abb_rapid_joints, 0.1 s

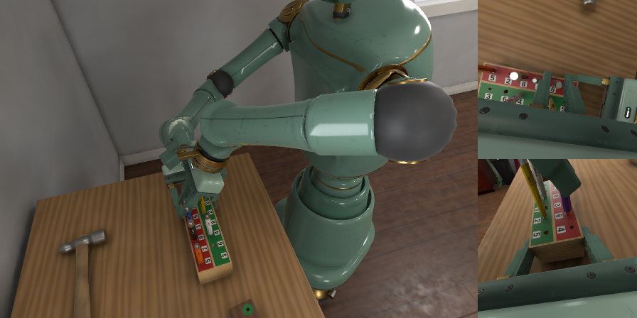R joints 71 1 -65 69 -96 53 -66, 534 202 33, -4 92 -39, 100 4 0, 70. L joints -34 137 41 119 -117 61 -119, 557 237 102, 49 2 -87, 4 -100 0, 20. Torso joints 233. Camera 540 654 620, -17 -69 -70, -96 28 -4
T_ROB_R: MoveAbsJ [70.6,1.3,-65.3,69.3,-96.1,52.9,-65.7], vmax, fine, tool0;
T_ROB_R: g_MoveTo 69.9;
T_ROB_L: MoveAbsJ [-33.5,137.2,41.4,118.6,-116.8,61.0,-119.1], vmax, fine, tool0;
T_ROB_L: g_MoveTo 20.1;
Set_torso [232.7];

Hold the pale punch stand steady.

T_ROB_R: MoveAbsJ [70.6,1.3,-65.3,69.4,-96.0,53.0,-65.8], vmax, fine, tool0;
T_ROB_R: g_MoveTo 59.7;
T_ROB_L: MoveAbsJ [-33.5,137.2,41.4,118.6,-116.7,61.0,-119.2], vmax, fine, tool0;
T_ROB_L: g_MoveTo 25.3;
